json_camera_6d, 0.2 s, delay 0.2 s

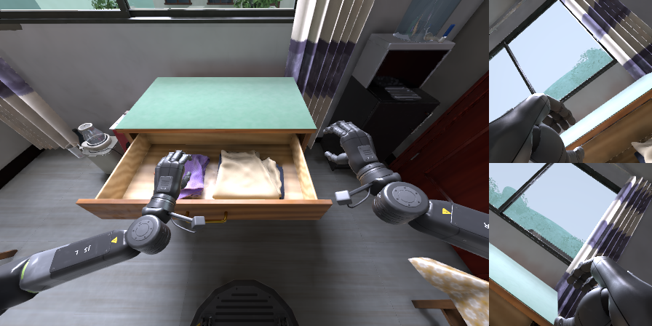R 254 -60 492, -15 -23 96, -11 -96 -25, 54, tips 15 13 124, 21 81 125, 4 81 125, -13 82 121, -27 84 110. L -182 13 526, 4 -24 97, -3 97 24, 36, tips 15 -22 124, 21 -73 125, 4 -72 125, -13 -73 122, -28 -75 109. Base. Head 0 39. Camera 632, 0 -65 -76
{"right": {"position": [0.254, -0.060, 0.492], "rotation": [-0.981, 0.148, -0.123, -0.114, -0.963, -0.246], "gripper": 0.054, "thumb": [0.015, 0.013, 0.124], "index": [0.021, 0.081, 0.125], "middle": [0.004, 0.081, 0.125], "ring": [-0.013, 0.082, 0.121], "little": [-0.027, 0.084, 0.110]}, "left": {"position": [-0.182, 0.013, 0.526], "rotation": [0.999, 0.041, -0.036, -0.031, 0.970, 0.239], "gripper": 0.036, "thumb": [0.015, -0.022, 0.124], "index": [0.021, -0.073, 0.125], "middle": [0.004, -0.072, 0.125], "ring": [-0.013, -0.073, 0.122], "little": [-0.028, -0.075, 0.109]}, "base": [0.000, 0.000, 0.000], "head": [0.000, 0.680]}

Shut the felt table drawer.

{"right": {"position": [0.254, -0.060, 0.490], "rotation": [-0.981, 0.148, -0.122, -0.114, -0.962, -0.247], "gripper": 0.054, "thumb": [0.015, 0.013, 0.124], "index": [0.021, 0.081, 0.125], "middle": [0.004, 0.081, 0.125], "ring": [-0.013, 0.081, 0.121], "little": [-0.027, 0.083, 0.110]}, "left": {"position": [-0.182, 0.013, 0.525], "rotation": [0.999, 0.041, -0.035, -0.031, 0.970, 0.240], "gripper": 0.035, "thumb": [0.015, -0.022, 0.124], "index": [0.021, -0.073, 0.125], "middle": [0.004, -0.072, 0.125], "ring": [-0.013, -0.073, 0.122], "little": [-0.028, -0.075, 0.109]}, "base": [-0.054, -0.050, 0.001], "head": [0.001, 0.680]}
